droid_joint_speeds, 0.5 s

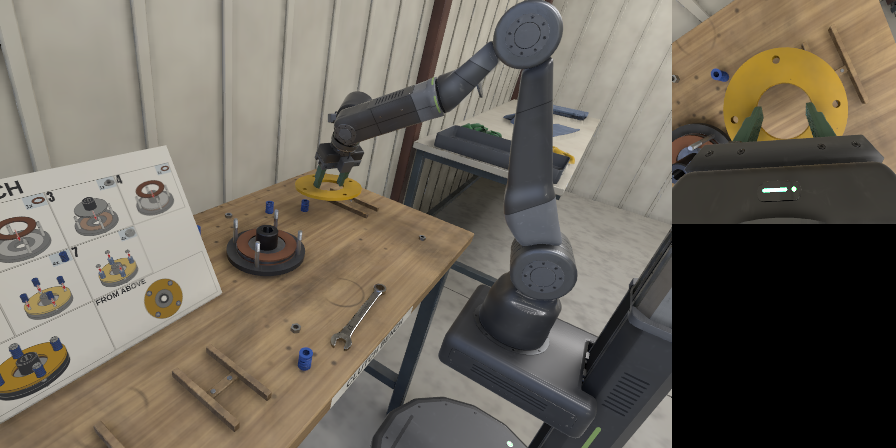R joints -12 30 90 -18 45 -132, 601 3 113, 31 -16 -94, -42 -91 1, 61. Torso joints 411. Base. Camera 71 816 536, 45 -75 -49, -81 -57 13

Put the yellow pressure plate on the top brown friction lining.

[-0.31, -0.01, -0.03, 0.21, -0.07, -0.51, 0.38, 0.000, 0.000, 0.000, 0.000]
